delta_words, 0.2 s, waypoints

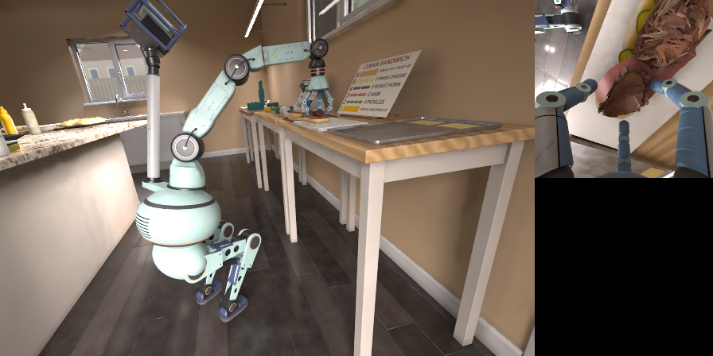R 225 87 1123, 0 100 0, 98 0 19, 85, tips 0 -50 147, 43 25 147, -44 26 147. Base. Camera 1028, -3 32 95, 100 9 0

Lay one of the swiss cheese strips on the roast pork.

R left 1 open 1t500500500i500500500m500500500 B500500500
